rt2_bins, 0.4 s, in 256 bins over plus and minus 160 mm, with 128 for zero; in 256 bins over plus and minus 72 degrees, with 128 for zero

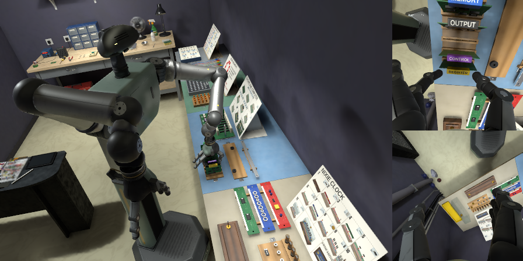R 429 -524 585, 0 0 -100, 0 100 0, 126, tips 0 -75 145, 23 74 147, 0 74 147, -23 74 147. L 356 154 112, -1 1 -100, 88 47 0, 59, tips 0 39 145, 23 -102 129, 0 -38 147, -23 -102 129. Base. Camera 789 -895 1188, -35 73 -59, 93 34 -13

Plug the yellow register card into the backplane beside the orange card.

0 128 128 128 128 128 128 0 128 128 128 128 128 128 128 128 128 128 128 128 128 128 118 129 129 128 160 128 126 128 128 127 128 128 132 128 128 127 128 128 128 128
